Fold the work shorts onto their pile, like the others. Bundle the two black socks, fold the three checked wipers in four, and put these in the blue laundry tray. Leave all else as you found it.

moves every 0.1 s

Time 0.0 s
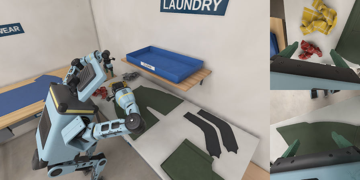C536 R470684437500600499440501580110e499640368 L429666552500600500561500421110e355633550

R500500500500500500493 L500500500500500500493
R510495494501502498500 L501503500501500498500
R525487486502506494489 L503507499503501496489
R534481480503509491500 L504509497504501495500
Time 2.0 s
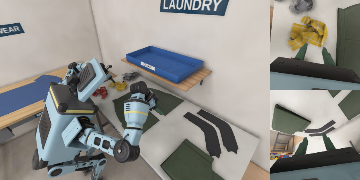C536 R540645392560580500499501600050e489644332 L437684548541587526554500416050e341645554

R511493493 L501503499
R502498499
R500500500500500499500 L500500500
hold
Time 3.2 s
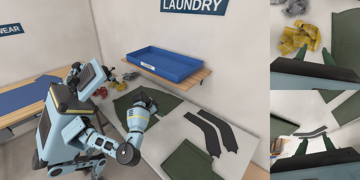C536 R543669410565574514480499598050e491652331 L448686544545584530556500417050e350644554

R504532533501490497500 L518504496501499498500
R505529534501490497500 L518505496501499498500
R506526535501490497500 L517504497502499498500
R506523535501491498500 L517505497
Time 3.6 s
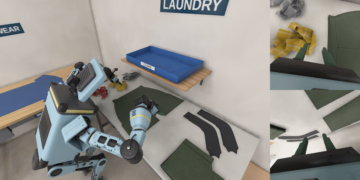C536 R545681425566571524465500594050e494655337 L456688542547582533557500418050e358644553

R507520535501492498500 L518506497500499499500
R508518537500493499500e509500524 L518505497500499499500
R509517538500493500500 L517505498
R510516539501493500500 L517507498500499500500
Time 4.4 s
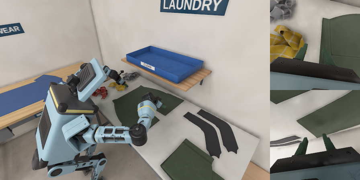C536 R556696460560571537447500585050e502659363 L471694540547582534559500419050e373646549

R516509545501494500500 L517507500
R517508546501494500500 L518508499500499500500e517502493
R518505546500494500500e496501548 L518508500e515502493
R514502534500496499500 L513506500e512503495
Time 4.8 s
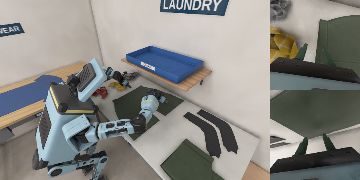C536 R564700479556571543440500580050e503661383 L479697540546582535561500420050e381647546

R506499515 Le504500498
R501499502
R500498499501500500500
L500500501500499500500
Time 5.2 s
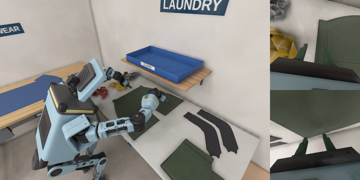C536 R564699481556570543439499579050e502660387 L480698540546582535561500420050e382647545

B504498500
L500500500 B515493500
B529486500
B541480500
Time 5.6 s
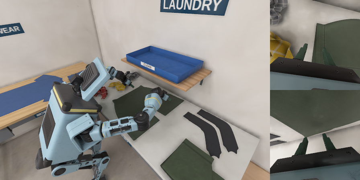C536 R573699483556570544439499579050e509660388 L488697542546581535561500421050e388647547

B548477500
R502501500 B548477500
B543479500
B533484500
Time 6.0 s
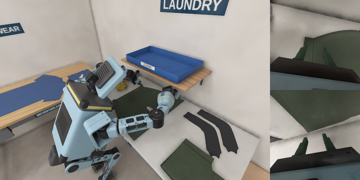C536 R596700488556571543439499579050e531660393 L511698547545582535561500421050e411647551

B519491500
hold
hold
hold
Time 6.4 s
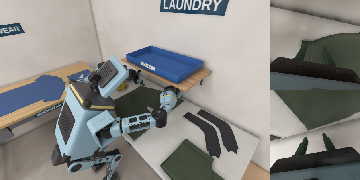C536 R598699488556570544439499579050e536660394 L513697547546582535561500421050e416647552

hold
hold
hold
hold
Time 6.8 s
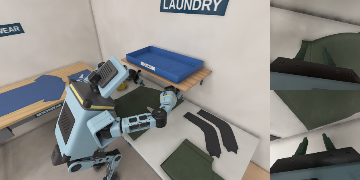C536 R598699488556570543439499579050e536660394 L513698547546582535561500421050e416647552

R500507504 L500509506
R501514508 L501518512
R501517510 L501522515
R500515509 L501519513
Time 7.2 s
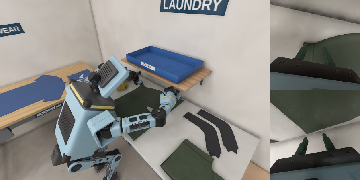C536 R599705491556571543439499579050e536663397 L514705552545582535561500421050e415651553

R500509505499500500500 L500511507
L500503502
hold
hold
L500501500
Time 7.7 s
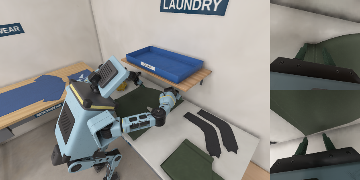C536 R599706492556571543439500579050e535664399 L514707553546582535561500421050e415653554

R500502500 L500502500
R500504500 L500503500
R500505500 L500504500
R500504500 L500505500
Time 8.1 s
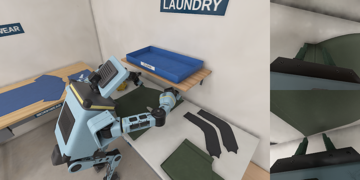C536 R599708492556571543439500579050e535664399 L514708554546582535561500421050e415654554

R500504500 L500505500
R500504500 L501504500
R500504500 L501504500
R500504500 L500504500
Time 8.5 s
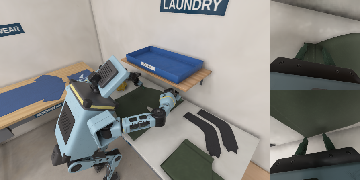C536 R599709492556571543439500579050e535665399 L514710554546582535561500421050e416655554

R500505500 L500504500
R500499500 L500500500
hold
hold
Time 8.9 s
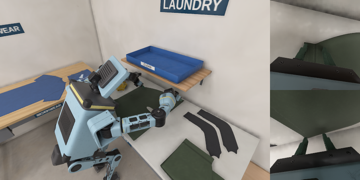C536 R599710492556571543439500579050e535665399 L514710553546582536561500421050e416655554

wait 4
R500501500 L500502501
R501502501 L501502501
R502502502
R502502502 L501503501
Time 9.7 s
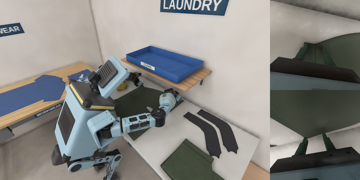C536 R599710492556571543439500579050e535666400 L514710554546582536561500421050e416655554

R502502501 L501503501499501500500
R502503501
R502503502 L500503501500500500497
R501502502501499500493 L501503501500500500490
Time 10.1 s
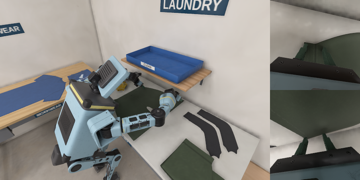C536 R600711493556571543439500579050e535666401 L514710554546582535561500421049e416655554

R500501502 L501503500
R500501502500500500491 L502503499499500500496
R499501502 L502504498
R499501502500500500494 L502504498500500501492
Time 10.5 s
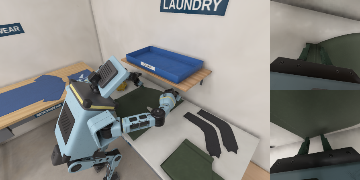C536 R600711493556571544439500579037e535666401 L515710554546582535561500421037e416655554

hold
R500501502500500500494 L501504499499500500494
L502504498
R499501502500500500493 L502504498500500500493
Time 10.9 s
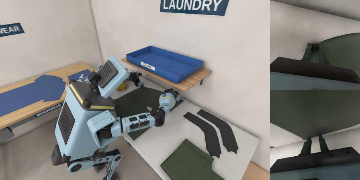C536 R599712494556571544439500579025e535667402 L515710553546582535561500421023e417655553

hold
R499501502500500500494 L501504499499500501494
R500501503 L501505499
R501502503500500500496 L502505499500500500495
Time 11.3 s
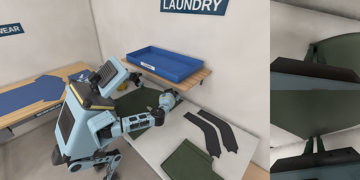C536 R599712495556570544439500579012e534667402 L516710553545582535561500421012e417655553

R500501502 L502504498
R499501502500500500493 L501504498500500500495
L501505498499500501495
R500501502 L501505499499501501495
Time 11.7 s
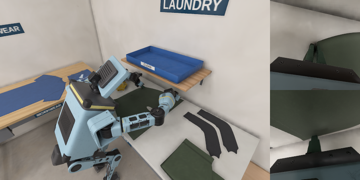C536 R599712496556570544439500579000e534667403 L516710552546582536561500421010e418655553

R501502502
hold
R502502501
R502502501
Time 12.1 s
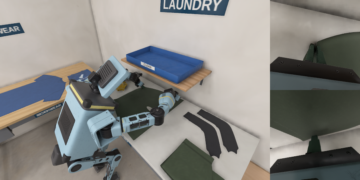C536 R599713496556570544439500579000e534667404 L516710552546582535561500420010e418655553

R501502501
hold
hold
R502499496499500500525
R503497491499501500540
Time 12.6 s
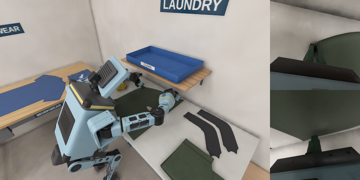C536 R599713496556571543439500579006e534667404 L516710552546582535561500420010e418655553

R504498490499501500540
R504500492500500500529
hold
hold
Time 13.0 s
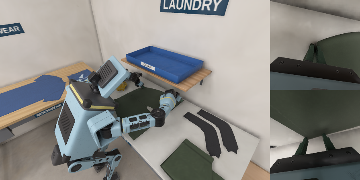C536 R601712492556571543439500579049e535667401 L516710552546582535561500420010e418655553

R500501501
hold
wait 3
R501501501
hold
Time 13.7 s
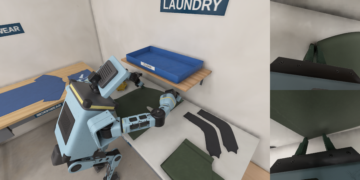C536 R601712492556571543439500579049e535667401 L516710552546582535561500420010e418655553

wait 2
R501501500
R502502501
R502503502
R502503502
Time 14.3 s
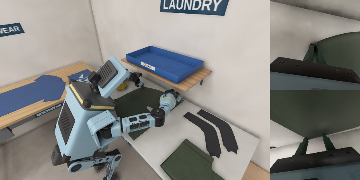C536 R601713493556571543439500579049e535667402 L516710552546582535561500420010e418655553

R502503501
R502503501
hold
hold
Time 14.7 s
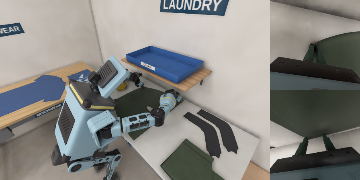C536 R602713493557570543439500579049e534667402 L516710552546582535561500420010e418655553

R501504501
hold
hold
R502504500
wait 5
R501505501
hold
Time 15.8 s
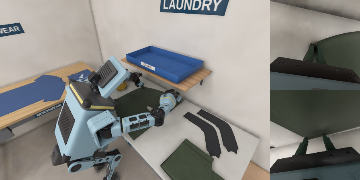C536 R602713493557570543439501579049e534667403 L516710552546582535561500420010e418655553

R501505501500500501492
hold
R500505502499500501490
R499505502499500501494
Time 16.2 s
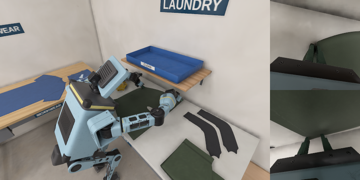C536 R602713494557571543439501579036e534667403 L516710552546582535561500420010e418655553

R499505502500500501490
R500505502
R500505502500500501494
hold
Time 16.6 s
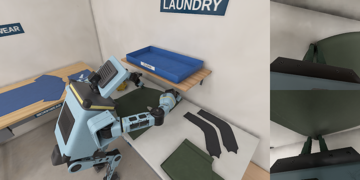C536 R601713494556570543439500579023e534667404 L516710552546582535561500420010e418656553

R500506502499500501493
hold
R499505501500500500494
R499506502
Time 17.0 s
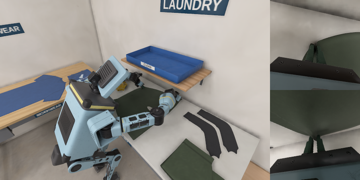C536 R601713495557570543439501579012e534667404 L516710552546582535560500420010e418656553

R500506501499500501495
R500506502
R500506501500500501495
R500506501500500501495
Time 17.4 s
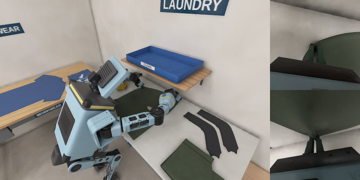C536 R601713496556570544439500579008e534667404 L516710552546582535560500420010e418656553

R500506501
R500506501
hold
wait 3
R498493498 L500498499500499500500
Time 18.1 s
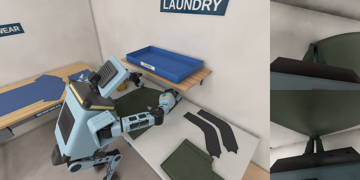C536 R600713496556570543439500579008e534667405 L516710552546582535561500420010e418656553

R495479495 L500491498
R493471491 L498485497501500499500
R490472489 L496483496
R489476488499500501500 L496484496502500498500
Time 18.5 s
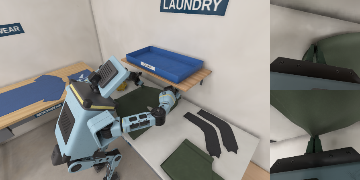C536 R597703493556571543439500579003e535662399 L516705550547581536561500421010e417653553

R488480487 L495486495
R485483484 L493488493501500499500
R483483482 L491488491501500498500
R480485480 L489488491502500498500e491490502
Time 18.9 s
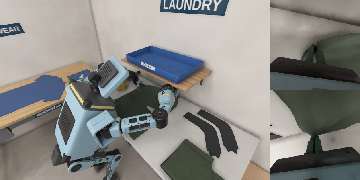C536 R591694486556571543439500579003e536658390 L513699547549579537561500421010e414651554

R480488480 L488489491502500498500
R487494486 L493494494
L498498498
hold
